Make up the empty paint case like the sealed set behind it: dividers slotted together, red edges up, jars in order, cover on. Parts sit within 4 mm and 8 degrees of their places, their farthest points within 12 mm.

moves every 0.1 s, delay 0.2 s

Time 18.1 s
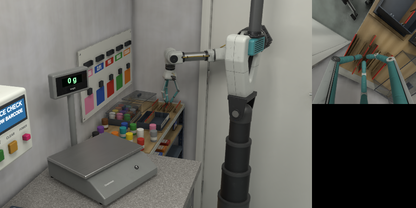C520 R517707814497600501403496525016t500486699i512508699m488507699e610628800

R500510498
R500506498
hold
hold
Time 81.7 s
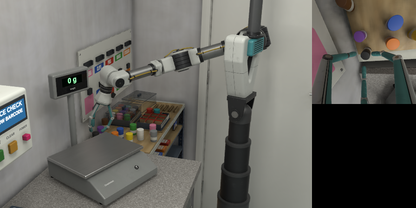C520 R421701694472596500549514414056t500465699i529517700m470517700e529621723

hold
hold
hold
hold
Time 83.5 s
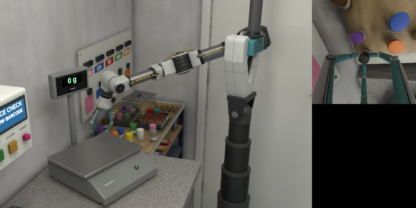C520 R421707695472596500549514414039t500473699i522513700m478513700e530623721

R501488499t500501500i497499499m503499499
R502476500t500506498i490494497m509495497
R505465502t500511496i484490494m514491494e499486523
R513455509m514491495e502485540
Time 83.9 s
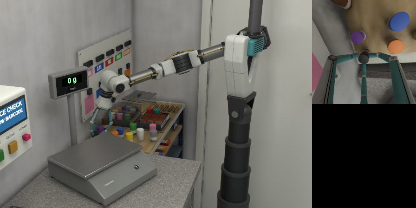C520 R421707695471596500549514414034t500476700i520512700m481511700e529623721

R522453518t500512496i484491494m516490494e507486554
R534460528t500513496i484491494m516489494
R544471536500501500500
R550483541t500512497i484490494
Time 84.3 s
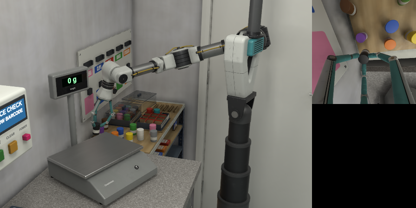C520 R423696696471596500549515414031t500477699i518510699m482511699e530619733

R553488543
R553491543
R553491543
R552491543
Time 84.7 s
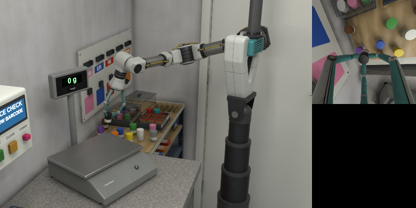C520 R439686710470596501548515413030t500477699i518510699m482511699e540620756

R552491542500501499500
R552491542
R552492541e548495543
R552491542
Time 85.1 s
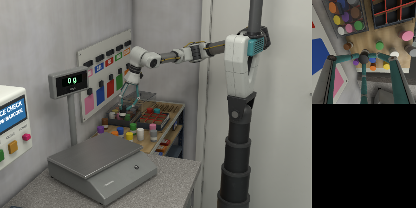C520 R456683725470595500548515413030t500477699i518510699m482511699e554622775

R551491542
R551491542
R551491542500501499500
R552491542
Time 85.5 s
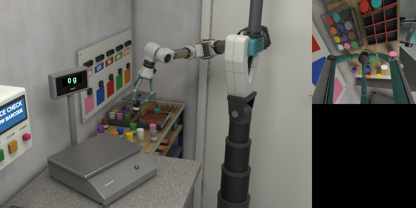C520 R474680740470596501547515413030t500477699i518510699m482511699e571620789

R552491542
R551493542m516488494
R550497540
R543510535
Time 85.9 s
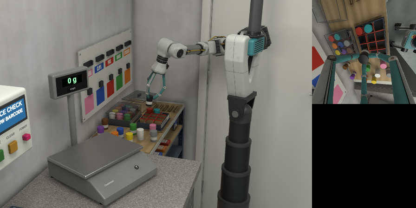C520 R489678753471596501546515413030t500477699i518510699m482511699e591618800

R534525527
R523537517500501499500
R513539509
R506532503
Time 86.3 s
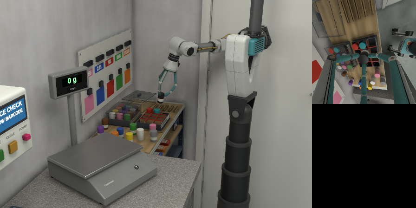C520 R506680768471596501546515413030t500477699i518510699m482510699e611616804

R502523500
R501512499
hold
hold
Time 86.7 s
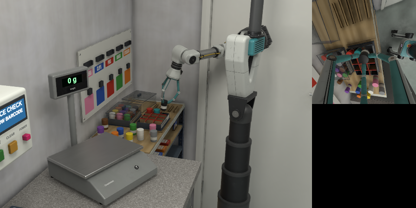C520 R510692770472596501546514412030t500477699i518510699m482510699e615620803

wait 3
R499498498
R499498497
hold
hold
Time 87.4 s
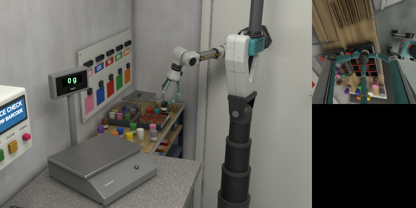C520 R510694770472596501545514412030t500477699i518510699m482510699e615620803

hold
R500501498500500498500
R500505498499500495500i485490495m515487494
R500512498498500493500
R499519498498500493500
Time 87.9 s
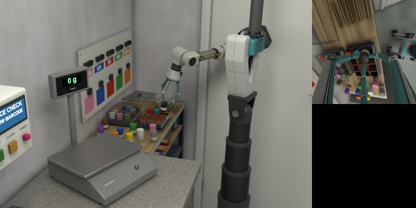C520 R510694770472596501545514412030t500477699i518510699m482510699e615621803

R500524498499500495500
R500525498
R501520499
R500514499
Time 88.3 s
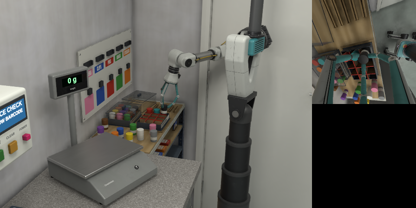C520 R510698770478598499546509412030t500477699i517510699m481509699e610622802

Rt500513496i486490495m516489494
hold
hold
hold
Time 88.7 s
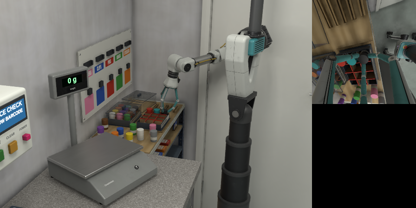C520 R510705770480598499547508412030t500477699i517510699m481509699e610625801

R501500499t500507498i493495497m508494497
Rt500500501i499500500m500500501
Rt500499500i501501500m499500500
Rt500499500i501501500m499501500
R500495498t500498499i502501500m499501499
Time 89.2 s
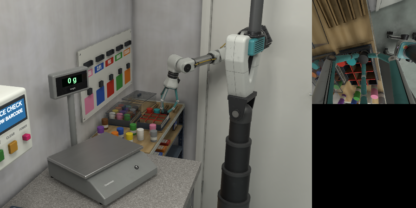C520 R510706770480598499546508412032t500476699i518510699m481510699e610625801

R500490498500500499500t500497500i502501500m498501500
R498482496t500491500i509505500m492505500e497489504
R494478492i510505500m492505500
R484480481500500499500t500495500i508504500m494505500
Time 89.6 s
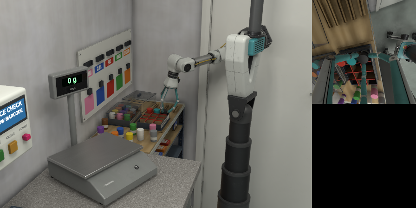C520 R510705770480598499546508412037t500473699i520511699m478511699e610625801

R475485469500500497500i503502500
R464492458500500496500t500500501i501501500m499501500
R458496452501500496500
R456499448501500497500
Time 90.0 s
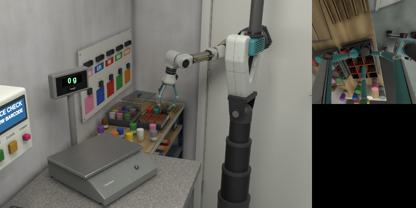C520 R506699765481598498546507412055t500466699i529517699m471517700e603623801

R455499447501500497500
R455498447500500497500
R454498447500500497500
R455499447500500497500
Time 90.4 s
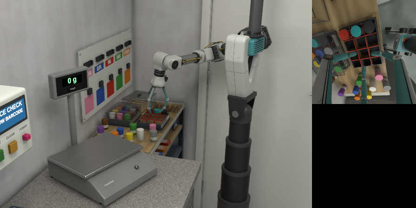C520 R492698749486599499547506412056t500465700i530517699m470517700e582626793

R455499447500500497500
R455499447501500497500
R455499447501501497500
R455500447501501497500
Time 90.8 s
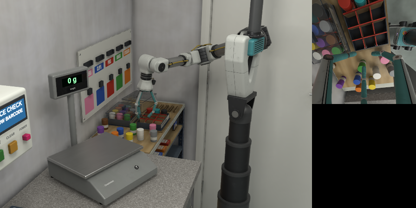C520 R477698732490600499547504412056t500465700i530517699m470517700e562627780

R455499447
R456499448500500498500
R457500449500500498500
R462503455500500497500
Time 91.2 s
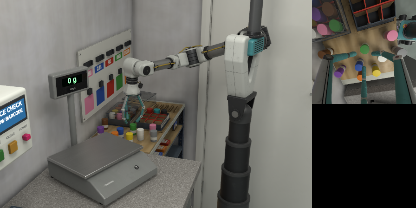C520 R463699716494600500546502411056t500465700i530517699m470517700e545626761

R468505462500500497500
R478507474501500498500
R487508485501500499500
R495506494
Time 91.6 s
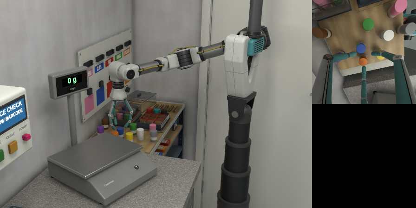C520 R448700699499600499547500411056t500465700i530517699m470517700e533622738

R499503498500500500500
hold
hold
hold
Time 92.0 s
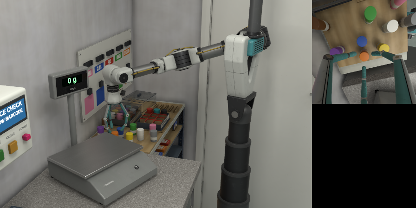C520 R445702695500600500547500412056t500465700i530517699m470517700e530621729

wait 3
R502499501
hold
hold
R501499499
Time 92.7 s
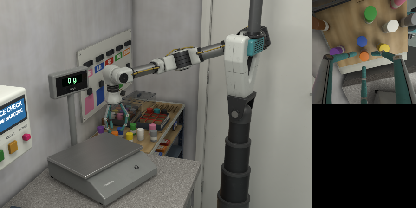C520 R445702695500600500547500412056t500465700i530517699m470517700e530621730

hold
hold
R501506499t500504500i498499500m503499500
R501513499t500506500i496498500m504497500
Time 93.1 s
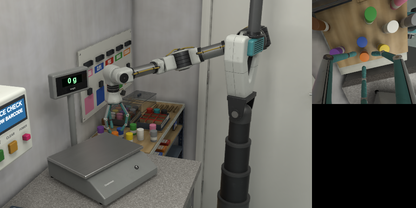C520 R445702695500600500547500412056t500465700i530517699m470517700e530621730

R502517498t500506500i496498500m504497500
R501515498t500506500i496498500m504497500
R501509499t500506500i496498500m505498500
Rt500506500i496498500m505498500
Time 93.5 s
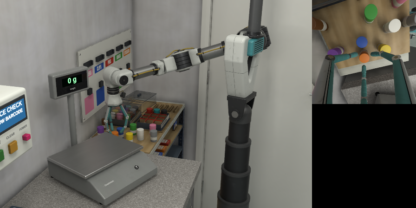C520 R445705695500600500547500411049t500470700i527516699m473515700e530623729

Rt500506500i496498500m504498500
R501498499t500506500i496498500m504497500
R502494499t500506500i496498500m504497500
R501488499t500503499i498498499m503498499e498492504
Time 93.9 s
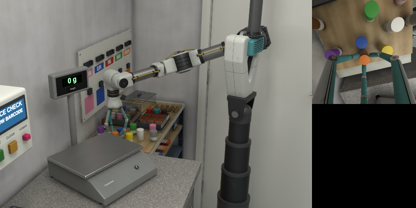C520 R445708695500600500547500412035t500479700i522513699m479512700e531624727

R501477500t500508497i491494497m510494497
R501466501t500513495i484490494m516490494
R504452503t500514495i482489494m518489493
R506443507
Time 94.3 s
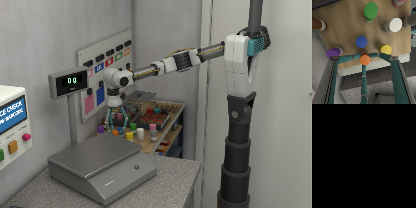C520 R445706695500600500547500412032t500481700i521513700m480512700e530622729

R510442515
R515449524
R521467535i482490494
R526485544e519498549
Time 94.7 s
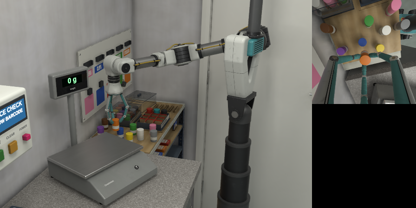C520 R446688697499600500547500412030t500482699i521512699m481511699e530616737

R530499552
R532506555
R533509557
R533510557
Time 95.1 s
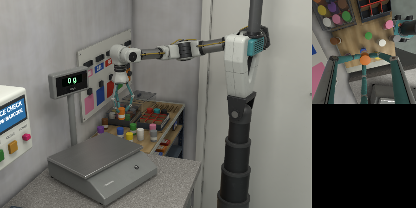C520 R453681711499600500547500412030t500482699i520512699m481511699e536614753

R533510557
R533510556
R533510556
R533510556
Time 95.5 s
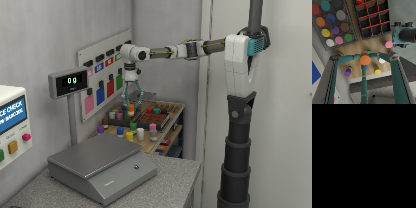C520 R464684731499600500547500412030t500482699i520512699m481511699e548618770

R532510556e539500534
R531510554
R528511547
R523512538
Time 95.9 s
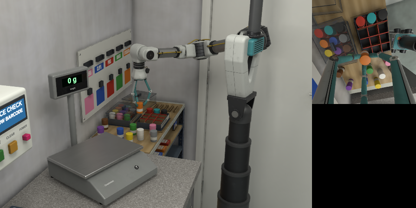C520 R475688750500600500547500411030t500482699i520512699m481511699e562620783

R516512525
R509511514
R503507505m518490494
hold
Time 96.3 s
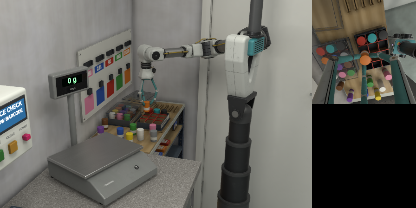C520 R483692764500600500547500412030t500482699i520512699m481511699e572620790

hold
hold
hold
hold
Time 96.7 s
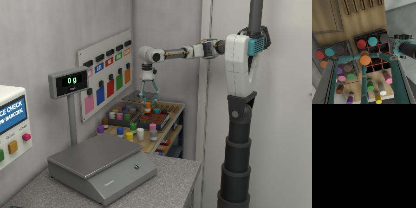C520 R484694766500600500547500412030t500482699i520512699m482512699e573621790

hold
R500498497t500512497i481491494
hold
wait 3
R499501500
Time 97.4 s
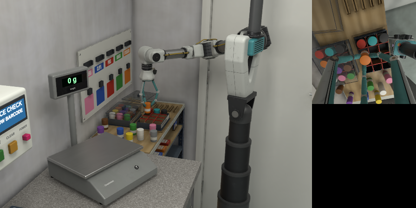C520 R484694766500600500547500412030t500482699i520513699m481512699e573621790

R499505501499500500500
R499513501
R500520500498500500500
R500525499
R500525499
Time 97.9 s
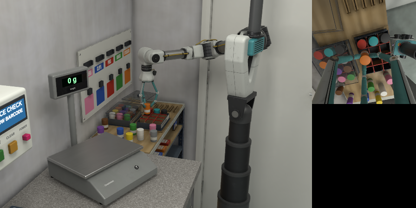C520 R484697766500600499547499412030t500482699i520513699m481512699e573622790

R500520499
R500514499
R500507498t500511496m519491493
hold
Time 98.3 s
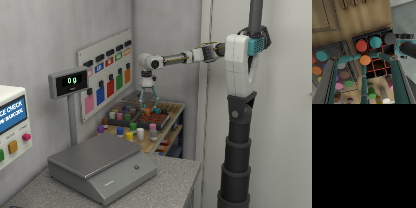C520 R484705766500600498547498412030t500482699i520513699m481512699e573625788

hold
hold
R501499499t500508498i486493496m514493495
R501500499t500503500i495497499m505497499
Rt500499500i501500500m499500500
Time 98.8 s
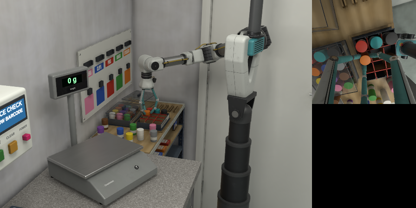C520 R484707766500600498547498412030t500482699i520513699m482512699e573626788

R500499499t500499500i501501500m499501500
R500494499t500498500i501501500m499501500
R500488498t500498500i502501500m499501500
R498481494t500493500i505503500m496502500
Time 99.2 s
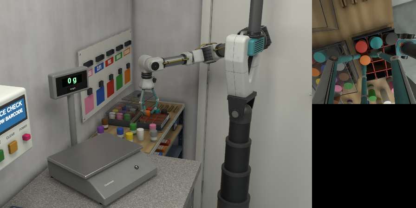C520 R484707766500600498547498412034t500480699i522513699m480513700e573627788

R495478489t500487500i509505500m491505500
R487480476i507503500m492504500
R480486463i503501500m495502500
R473492449501500499500t500498500
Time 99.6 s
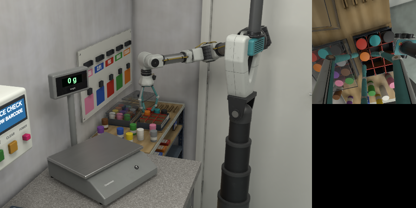C520 R483701765500600498547498412051t500470699i529517700m473516700e573625788

R469496442e460499469
R466497438501500500500
R466498437
R466499437
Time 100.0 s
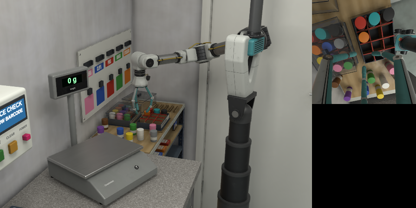C520 R474699749501600498547498412056t500466699i530518700m471517700e562624781

R466499437
R466499438501500501500
R467499439
R471501445
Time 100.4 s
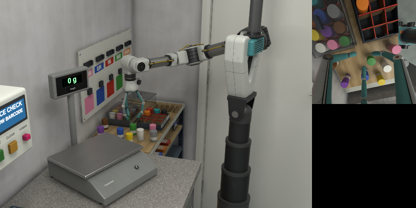C520 R462699728501600499547498412056t500466699i530518700m471517700e548624767

R476504454
R483507468
R490509481
R496507491
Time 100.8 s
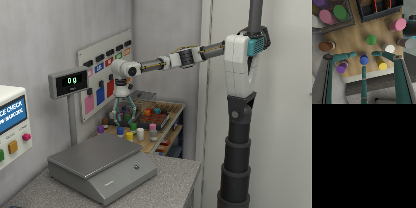C520 R452700711500600500547499412056t500466699i530518700m471517700e537623749

hold
hold
hold
hold
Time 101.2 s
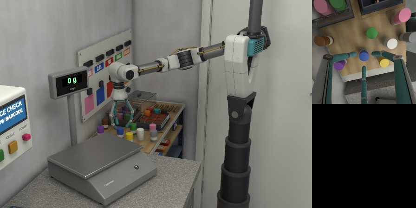C520 R450702707500600499547500412056t500466699i530518700m471517700e535624744

hold
R501499500
hold
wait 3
R501506499t500505500i496497500m505497500
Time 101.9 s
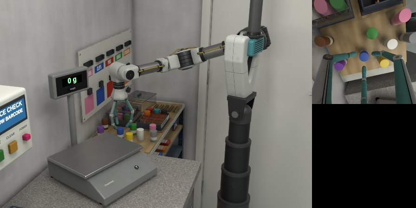C520 R450702708500600499547500412056t500466699i530518700m471517700e535624744

R501513499
R501517498t500505500i496498500
R501515498t500505500i495498500m505497500
R501509498501500500500i495498500m505497500
R501504499t500505500i496497500m505497500
